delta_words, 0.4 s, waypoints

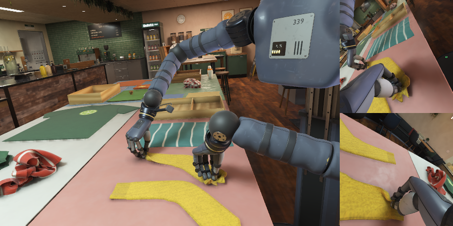R -142 387 785, 0 100 0, -64 0 -77, 0, tips 15 34 125, 21 48 125, 5 49 125, -12 47 122, -27 49 109. L 95 387 608, -1 100 0, 26 0 -97, 0, tips 14 -40 126, 21 -52 126, 4 -51 126, -12 -47 122, -27 -49 109. Base. Camera 1203, -3 28 96, 100 10 0

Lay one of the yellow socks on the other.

R left 1 up 6 near 1 tipaway 0t506543476i497477488m500490494r500500500l500501500 L up 6 near 3 tipright 1 open 1t507454473i497526487m500516491r500499500l500499500 B500500500
